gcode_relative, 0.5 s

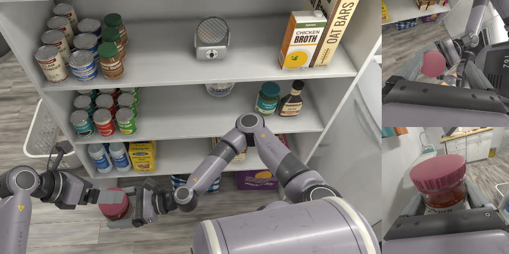R 475 64 1091, 68 71 -19, 72 -70 -3, 82. L 469 58 1216, -28 -61 -74, -90 -10 42, 94. Camera 99 144 1895, 41 -44 -80, -75 -67 -1

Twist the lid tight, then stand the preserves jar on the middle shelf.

T1 G91 G1 X0.0 Y0.0 Z0.0 A0.0 B0.0 C0.0 S71.6
T2 G91 G1 X-0.2 Y0.2 Z-3.0 A30.4 B2.0 C44.8 S94.0
